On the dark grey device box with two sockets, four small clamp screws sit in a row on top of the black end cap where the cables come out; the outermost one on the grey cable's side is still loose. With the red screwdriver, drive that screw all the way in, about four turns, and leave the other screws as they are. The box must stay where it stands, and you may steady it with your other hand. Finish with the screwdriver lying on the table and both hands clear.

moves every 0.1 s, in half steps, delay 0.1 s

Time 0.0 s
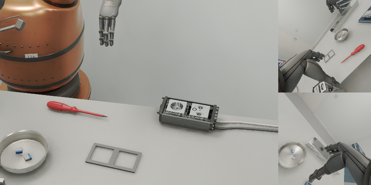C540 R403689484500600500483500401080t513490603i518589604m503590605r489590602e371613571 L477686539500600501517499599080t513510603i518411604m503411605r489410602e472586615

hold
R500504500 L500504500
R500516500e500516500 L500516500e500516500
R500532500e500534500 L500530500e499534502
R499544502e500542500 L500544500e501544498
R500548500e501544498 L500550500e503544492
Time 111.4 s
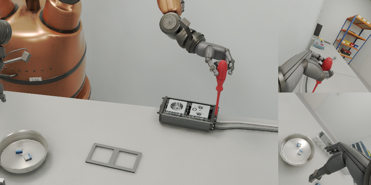C540 R403714484500600500483500401080t513490603i518589604m503590605r489590602e371639571 L558693501526528407404500473015t513480604i513442605m505463561r491466555e504642597

L488504492502414504500
L489504491502420504500
L488506489501430503500
L491506492501444503500
L494506494502460501500t500496500i500505500
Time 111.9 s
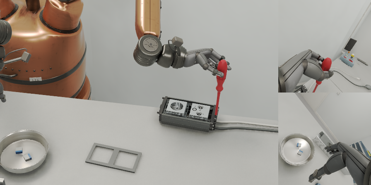C540 R403714484500600500483500401080t513490603i518589604m503590605r489590602e370639571 L558693501581529449446500416015t513480604i513442605m506463562r491466555e499657572

L497504498500478500500
L498504499t500496500i500505500
L503502499t500499500i500504500
L503504499t501486496i502516495m500500499r500500499
L501504498t503470487i506529485m500500497r500500497
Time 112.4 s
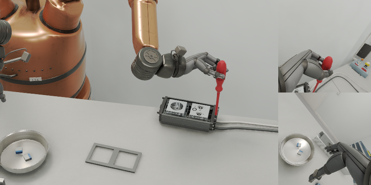C540 R403714484500600500483500401080t513490603i518589604m503590605r489590602e370639571 L558694501587529461459500409010t513477604i513446606m506463562r491466555e497661567

L501504498t505460477i508537475
L502508501i508535477m500500497
L502512501500504500500t504462478m500500498r500500498
L502514501500516500500i506529481m500500498r500500498
L503516499500532500500t502465480m500500499r500500498
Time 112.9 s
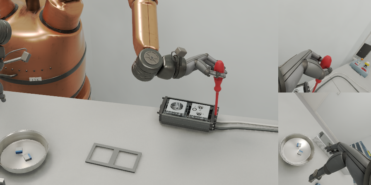C540 R403714484500600500483500401080t513490603i518589604m503590605r489590602e371639571 L558695501586529458456500410001t516471603i515455602m506461554r491466552e498660569

L504514501500546500500i505527482r500500498e531460562
L504514501500556500500
L506512502500564500500m500502500r500499498
L504512501500570500500
L504512501499574502500
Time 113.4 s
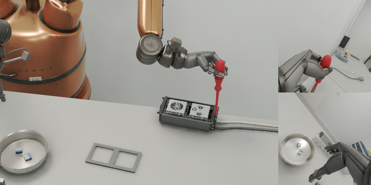C540 R403714484500600500483500401080t513490603i518589604m503590605r489590602e371639571 L558696501557529423419501441001t517472603i515456602m506460553r491465549e504646588

L504512501499576502500t500465479r500499498e520478578
L503512499502576501500e530502578
L501514498502576501500e546536583
L501516498501570503500e561576589
L504516501501564503500e569618591
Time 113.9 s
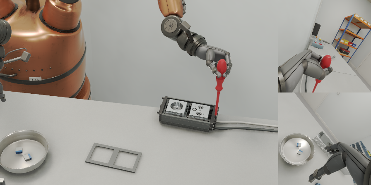C540 R403714484500600500483500401080t513490603i518589604m503590605r489590602e371639571 L557696500501529404400501499001t517472602i515456602m505460552r491464547e510645605

L506516502502560501500
L511514505502554501500e548682551
Re499500502 L514516507501550503500i505526483e524666507
L508516506499546502500e507622471
L501516503499536502500
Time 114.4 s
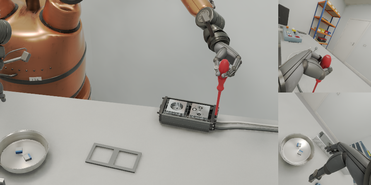C540 R403714484500600500483500401080t513490603i518589604m503590605r489590602e371639571 L557696500452530417413500550001t517472602i515456602m505460552r491464547e523682619

hold
hold
L500516500502502501500
hold
hold
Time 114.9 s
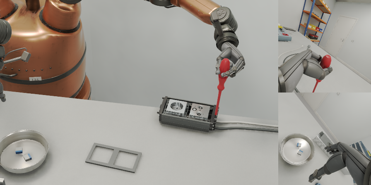C540 R403714484500600500483500401080t513490603i518589604m503590605r489590602e371639571 L557696501440529425422501563001t517472602i515456602m505460552r491464547e523690614

hold
Lt499465480e502484501
L498514496e503472499
Re501498498 Le500470500
Le498470499
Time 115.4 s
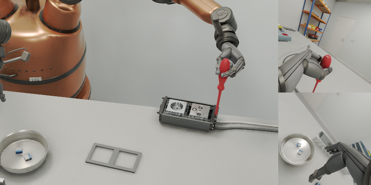C540 R403714484500600500483500401080t513490603i518589604m503590605r489590602e370639571 L557696500440529426422500563001t517472602i515456602m505460552r491464547e523685614

Le498470496
Le497474498
Le497472493
Le497470491
Le496472488
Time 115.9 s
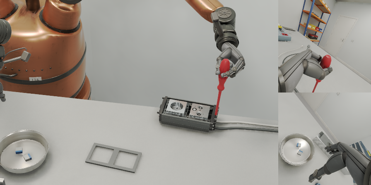C540 R403714484500600500483500401080t513490603i518589604m503590605r489590602e370639571 L557697501440529426422500563001t517472602i515456602m505460552r491464547e522676613

Le495476489
L498512499e494476491
Lt498464479e497484491
L498512499500500500500
hold
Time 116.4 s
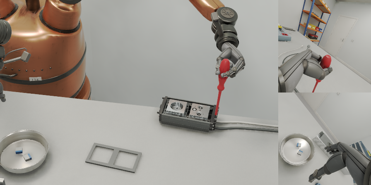C540 R403714484500600500483500401080t513490603i518589604m503590605r489590602e370639571 L557697501440529426422500563001t517472602i515456602m505460552r491464547e521670611

hold
hold
L500504500t499472486i503520488m500501500
L502498501t499490497i501507497
L502496501t500501500i500499500m500500501
L501496503500494500500t500503500i500497500
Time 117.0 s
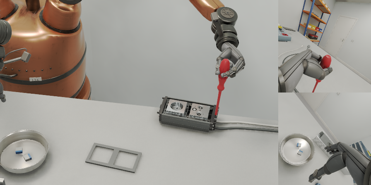C540 R403714484500600500483500401080t513490603i518589604m503590605r489590602e370639571 L557696501440529426422500563003t517473603i515455603m505460552r491464547e520670611

L499494504500482500500t500503500i500497500
L498494503500468500500
L494496501502452501500t499502500i499497500m500501501r500500501
L493498503502440501500
L492498504502432501500t499500500e507530526
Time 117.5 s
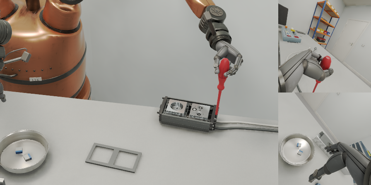C540 R403714484500600500483500401080t513490603i518589604m503590605r489590602e370639571 L557695501464529411407500537009t516477603i515450603m505461554r491464547e521671622

L493496503502428501500m500500501e500498486
L492492497500424500500i500499501m500501502r500501501e490460443
L492492497500418500500t500501501i500498501r500501502e483454407
L494492498501414498500e480482386
L495496497501412498500m500500501e474512370
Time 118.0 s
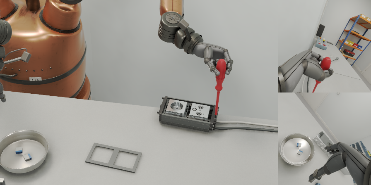C540 R403714484500600500483500401080t513490603i518589604m503590605r489590602e371639571 L557694501523529407403499475009t516477603i514448604m505462555r491465548e520666612

L493500496500414500500t499500500i500499500m500500502r500500501
L493500493500422500500i499498501m500501503r500501502
L494500494502432501500t498500500r500501502
L495502497502448501500t499501500i499498500r500501502
L497502498500466500500t498497501i499502501m500501504r500500505
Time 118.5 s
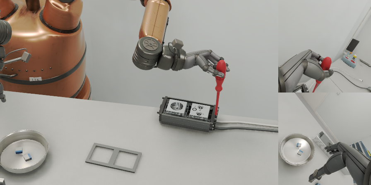C540 R403714484500600500483500401080t513490603i518589604m503590605r489590602e370639571 L558694501582530451449500414011t514478604i514445605m505463559r491466551e507674574

L500502500500484500500
L502502501
L502502501t500495499i501506498r500500501
L503504499t501478492i504523490m500500499r500500498
Lt504464481i507535479m500500497
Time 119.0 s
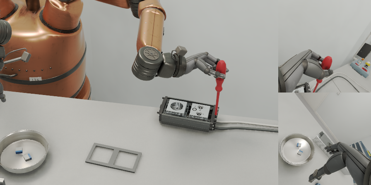C540 R403714484500600500483500401080t513490603i518589604m503590605r489590602e370639571 L558694501587530461459500409008t514476605i513447605m506464562r491466556e504675570

L503506499t505460476i508537474
L503510499i507535476m500500498r500500498
L500514500500508500500i506531479m500500498r500500498
L502518501500524500500t503464478i506529481m500500499r500500498e531504540
L504518501500538500500m500501500r500500498e542492564
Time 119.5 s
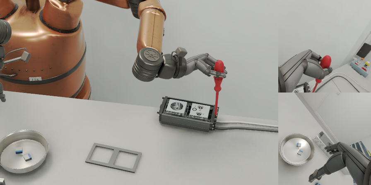C540 R403714484500600500483500401080t513490603i518589604m503590605r489590602e370639571 L558695501585529457455500411001t517472603i515456602m505460554r491466552e507675574

L507518500500550500500e545480580
L507518500499560502500t501464479m500502500r500500498e545476595
L507516500499566502500
L506516499499570502500t500464479r500499498
L506516499499574502500
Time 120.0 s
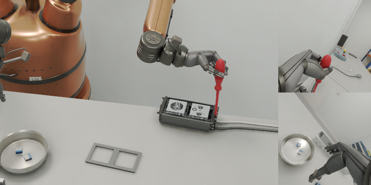C540 R403714484500600500483500401080t513490603i518589604m503590605r489590602e370639571 L558696501553529420417501445001t518472603i515456602m505460553r491466550e518667600

L506516499499578502500e518494603
L506516499499578502500m500502500r500499498e514512591
L506516499499578502500e511524570
L504516498502576501500e511536545
L504516501502570501500
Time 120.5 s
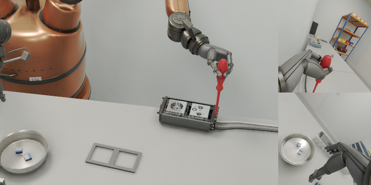C540 R403714484500600500483500401080t513490603i518589604m503590605r489590602e370639571 L558696500489529405401501512001t517472603i515456602m505460553r491464547e521668620

L504516501499566502500
L503516499499558502500
L501516498499548502500
L499516497501534503500t500464478i505527482
hold
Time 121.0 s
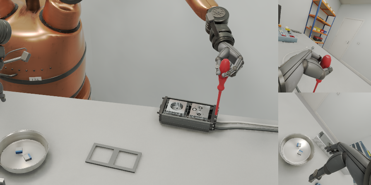C540 R403714484500600500483500401080t513490603i518589604m503590605r489590602e371639571 L557696500443529423420501560001t517472603i515456602m505460553r491464547e522675613

L497516501502506501500
hold
hold
L498506499t499478491i502516492m500501500
L500500500t500498500i500502500m500500501
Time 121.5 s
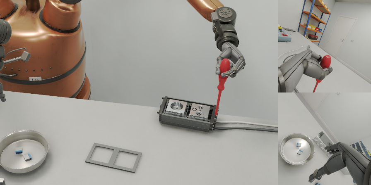C540 R403714484500600500483500401080t513490603i518589604m503590605r489590602e370639571 L557696501440529426422501563001t517472602i515456602m505460553r491464547e522675613

L500498500501498503500t500502500i500498500
L499498502501494503500t500503500i500497500
L498496503502482501500t500502499i500498499
L498494503500468500500
L493492503500452500500t500501500i500497500m500501501r500500501
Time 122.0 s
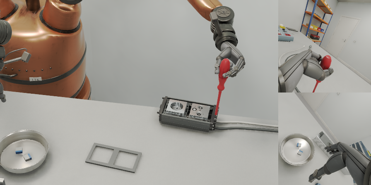C540 R403714484500600500483500401080t513490603i518589604m503590605r489590602e370639571 L557696501447529420416499555008t517477603i515452603m505460554r491464547e521672618

L492492502500438500500
L492494502502428501500i500499501e488452497
L493496500502422501500i500499500e478430457
L491494499500416500500t499500501i500499501m500500502r500501502e469426417
L492492497500410500500t498500501i499498501m500501502e468456392
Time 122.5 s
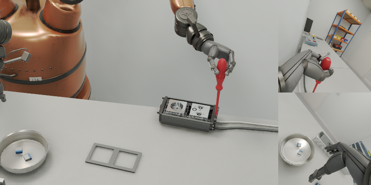C540 R403714484500600500483500401080t513490603i518589604m503590605r489590602e371639571 L557694501505529405400499494009t517478603i515450603m505461554r491464548e517657612

L494494498501410498500i499498501m500500502r500501502e474500380
L494498498503412499500t498501500i499498500m500501503r500501502
L493500496502418501500
L491502492500426500500i500499500r500500501
L493502493500438500500
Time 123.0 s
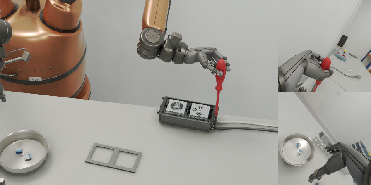C540 R403714484500600500483500401080t513490603i518589604m503590605r489590602e371639571 L558693501572529437434500424011t515478604i514447604m505462558r491466551e508664580

L495502497500454500500t498499501i499498501m500501504r500500504
L498502499500474500500t498497501i498500501
L500504500500490500500i499501501
L502504501t499495500i499503500
L503502499t500496499i501503499
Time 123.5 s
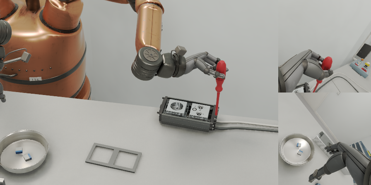C540 R403714484500600500483500401080t513490603i518589604m503590605r489590602e371639571 L558694501587529461459500409010t513477605i513445605m505463562r491466555e502669569

L503502499t502478492i504521492m500500499r500500499
L501504498t504463480i507535479m500500497r500500498
L502508501t506457472i508540471
L502514501500502500500t505459473i506538472m500500498r500500498
L502516501500514500500t504461475i506534476m500499498r500500498e519504522
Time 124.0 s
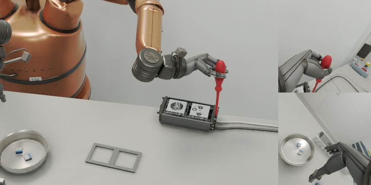C540 R403714484500600500483500401080t513490603i518589604m503590605r489590602e371639571 L558695501587529461459500409001t516471603i515452603m505462556r491466553e502670569

L503520499502530501500r500500498
L506520502502544501500r500500498
L507518500499554502500m500502500r500500498
L506518499499562502500
L506518499499568502500t501462475i506530478r500499498
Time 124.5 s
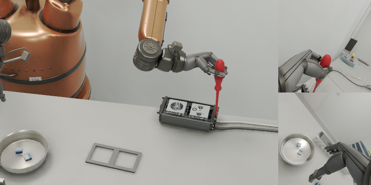C540 R403714484500600500483500401080t513490603i518589604m503590605r489590602e370639571 L558696501568529433430501429001t518471603i515455602m505460553r491466550e512661588

L506518499499574502500e526472601
L506518499499576502500e523484599
L506518499501578503500m500502500r500499498e520500593
L504518498501578503500e523526585
L503518499501576503500
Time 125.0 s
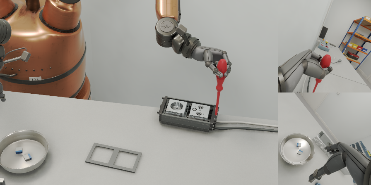C540 R402714484500600500483500401080t513490603i518589604m503590605r489590602e370639571 L558696500510529405401501490001t517471603i515455602m505460553r491464548e517657613

L506518499501574503500t502462475i506531477
L506518499499570502500
L504518501499564502500
L503518502501554503500
L500518500501544503500
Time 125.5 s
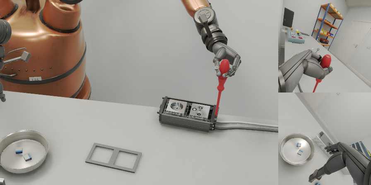C540 R403714484500600500483500401080t513490603i518589604m503590605r489590602e370639571 L558697500453529417413501549001t518471603i515456602m505461552r491464547e522678618

L498518499501528503500
hold
hold
hold
L498508499t500474488i503520488m500501501
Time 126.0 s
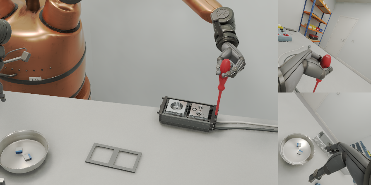C540 R403714484500600500483500401080t513490603i518589604m503590605r489590602e371639571 L557697501441529425422501562001t518472603i515456602m505461552r491464547e522682614

L499500502t500495499i500504499m500500501
L499498502t500502500i500499500
L499496502500496500500t500503500i500497500
L499494502500484500500
L496492502502472501500i500498500
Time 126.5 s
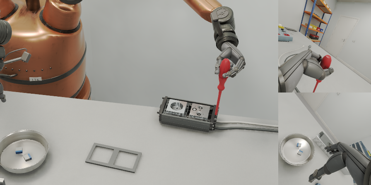C540 R403714484500600500483500401080t513490603i518589604m503590605r489590602e370639571 L557696501445529422419500558007t518476603i515452603m505460552r491464547e522679617

L493492503502458501500t500501500i500497501m500501501r500500501
L492492502500446500500
L492494502500438500500i500499500
L493494500500432500500t498501500i499499500m500501502r500501502
L493492500500428500500i499497501m500501503r500501503e460418433
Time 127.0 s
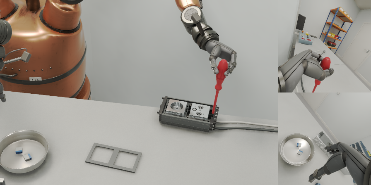C540 R403714484500600500483500401080t513490603i518589604m503590605r489590602e370639571 L557695501484529406401499517008t518477603i515450603m505461553r491464548e519661619

L494492501500428500500t497501500m500501504r500501503
L496498499502432501500t498501501i499497501
L495498497502440501500t498502501i499497501m500501503r500501503
L495500497500452500500i499497501m500501503
L495504497500464500500t498496501i499502501m500501505r500501504
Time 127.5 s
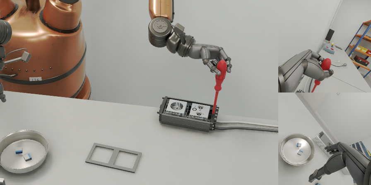C540 R403714484500600500483500401080t513490603i518589604m503590605r489590602e371639571 L558693501541529414410499457012t515479604i514445605m505463558r491466552e511649600

L497504498502480501500m500500504
L499502497t499495500i500505500
L501502498500498500500t499498499i500503499
L501504498t501481493i503520492m500500499r500500499
L501504498t504465482i507534481m500500497r500500497
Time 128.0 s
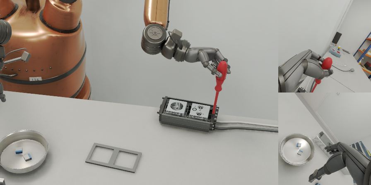C540 R403714484500600500483500401080t513490603i518589604m503590605r489590602e370639571 L558694501552530420416500446008t514476605i513447605m505464561r491466555e510652593

L501506498t506455471i510541470
L501510498500502500500i509538472m500500498
L500516500500504500500t504459473i509537472m500500498r500500498
L500520500500512500500t503461474i508535474m500499499r500500498
L503524499500524500500m500500499r500500498e513506528
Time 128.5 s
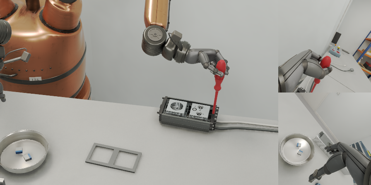C540 R403714484500600500483500401080t513490603i518589604m503590605r489590602e371639571 L558695501549529418414501449001t517470603i514453603m505461554r491466551e510653594

L504522501501532503500t502462475r500500498e514502540
L504522501501538503500
L506520499499544502500t502463475m500502500r500499498
L504520498501548503500
L504520498501550503500
